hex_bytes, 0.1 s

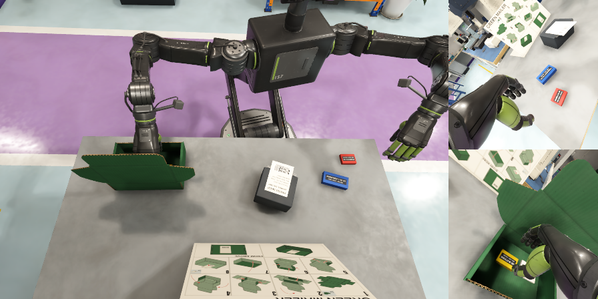R -207 741 356, 1 100 -2, 3 -2 -100, 54, tips 15 12 124, 22 81 125, 4 81 125, -13 81 122, -27 84 109. L 558 705 387, 0 100 0, 53 0 85, 51, tips 15 -14 124, 21 -80 125, 4 -80 125, -13 -80 121, -28 -83 109. Base. Camera 1657, 1 89 46, 100 -2 0

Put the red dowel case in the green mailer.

84D7997C180280081C68F8017DF8007FA82C8007FF8238017FF8258007FF82280983A7EA8487FE7FB78E6ED8008268008007DB8008007DA8008007DB8008007E1800800800800
